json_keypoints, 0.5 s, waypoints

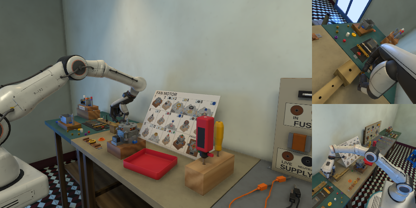R 731 114 45, 0 4 -100, -11 99 4, 0, tips 24 51 154, 26 81 157, 9 62 94, -14 59 84, -30 58 76. Base. Camera -80 -742 366, 81 56 -17, 57 -82 -1
{"arm": {"points": [732.0, 109.4, 164.9, 732.6, 103.8, 44.7, 730.3, 123.6, 45.4], "thumb": [24.4, 50.8, 154.5], "index": [26.0, 80.7, 157.0], "middle": [9.2, 62.3, 94.3], "ring": [-14.4, 59.1, 83.9], "little": [-30.4, 57.7, 76.2]}, "base": [0.0, 0.0, 0.000]}

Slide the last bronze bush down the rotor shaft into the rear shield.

{"arm": {"points": [710.2, 79.3, 294.4, 709.6, 73.4, 174.2, 709.2, 93.4, 174.9], "thumb": [24.6, 54.5, 152.8], "index": [26.2, 77.3, 155.3], "middle": [9.2, 62.3, 94.7], "ring": [-14.7, 59.5, 83.5], "little": [-29.3, 57.1, 76.8]}, "base": [-0.1, -0.2, 0.000]}
